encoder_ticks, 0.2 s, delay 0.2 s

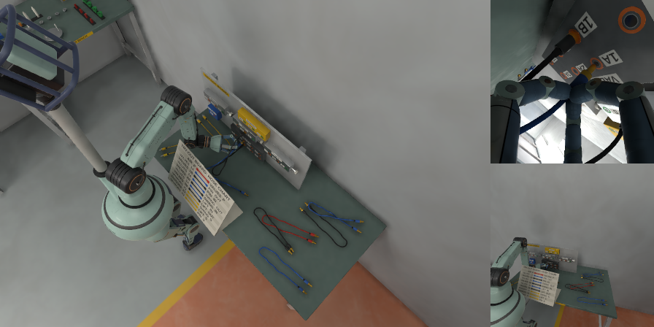R joints -12 63 117 60 -83 -14, 508 -101 860, 66 -73 -19, 35 8 93, 1, tips 0 -10 134, 4 3 131, -8 7 135. Torso joints 304. Base. Camera 21 -705 2278, 28 32 -90, 72 -70 -2
1909,2764,3378,2726,1103,1888,1,0,-10,134,4,3,131,-8,7,135,304,0,0,2048

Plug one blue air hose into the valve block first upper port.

1912,2762,3372,2724,1107,1882,0,0,-2,128,-2,-1,126,2,-1,126,304,0,0,2048
